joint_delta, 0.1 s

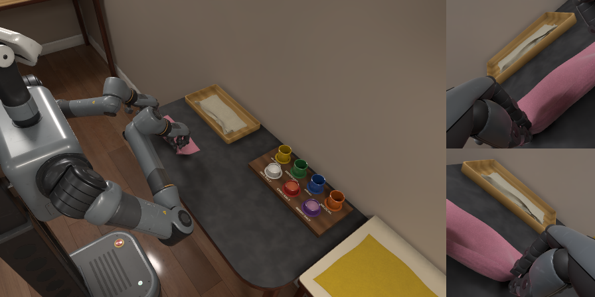R joints 36 26 -62 123 8 -101 75, 466 24 45, 2 0 -100, 100 1 2, 0, tips 16 33 124, 24 49 125, 6 48 124, -13 40 59. L joints -4 45 -24 143 11 -84 47, 446 204 44, 4 0 -100, -100 -1 -4, 0, tips 16 -35 125, 24 -49 124, 6 -47 125, -14 -42 56. Torso joints 598. Base. Camera 78 -755 965, 42 53 -74, 82 -58 4

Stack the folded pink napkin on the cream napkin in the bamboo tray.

R500501501501501499500500t502518494i499493497m500493496r500501498 Lt502482494i499508497m500507496r500501500
